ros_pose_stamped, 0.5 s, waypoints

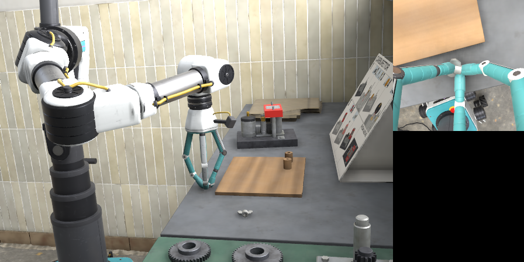R 456 -258 11, 1 1 -100, -82 -57 -1, 5, tips 0 -10 199, 6 5 198, -6 6 198. Base. Camera 555 -1408 468, -10 96 -26, 99 8 -7
pose: {position: {x: 0.4555, y: -0.2577, z: 0.0108}, orientation: {x: -0.886, y: 0.463, z: -0.001, w: 0.004}}
gripper: {position: 0.0047}
thumb: {thumb_x: 0.0000, thumb_y: -0.0100, thumb_z: 0.1987}
index: {index_x: 0.0056, index_y: 0.0055, index_z: 0.1979}
middle: {middle_x: -0.0061, middle_y: 0.0059, middle_z: 0.1979}
base: {forward: 0.0000, left: 0.0000, turn_left: 0.000}

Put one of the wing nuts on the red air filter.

pose: {position: {x: 0.4559, y: -0.2583, z: 0.0095}, orientation: {x: -0.886, y: 0.463, z: -0.002, w: 0.003}}
gripper: {position: 0.0103}
thumb: {thumb_x: 0.0000, thumb_y: -0.0134, thumb_z: 0.1987}
index: {index_x: 0.0085, index_y: 0.0068, index_z: 0.1982}
middle: {middle_x: -0.0088, middle_y: 0.0071, middle_z: 0.1981}
base: {forward: 0.0001, left: 0.0000, turn_left: 0.000}
